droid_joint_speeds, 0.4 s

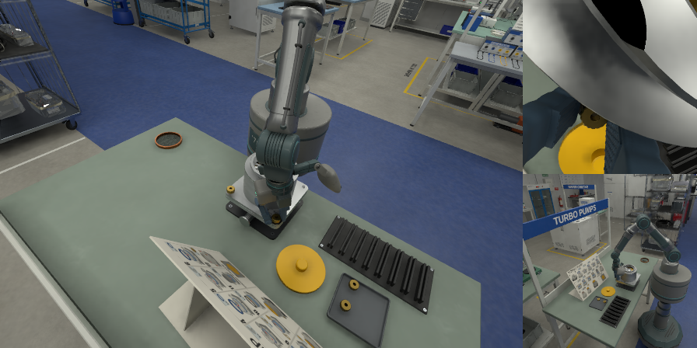R joints -39 38 111 15 37 -37, 386 336 97, -16 7 -98, -87 45 18, 28. Torso joints 241. Base. Camera 740 571 647, -53 -49 -69, -74 66 10

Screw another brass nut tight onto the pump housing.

[0.00, 0.01, -0.02, -0.01, 0.02, -0.08, 0.69, 0.000, -0.001, 0.000, 0.000]
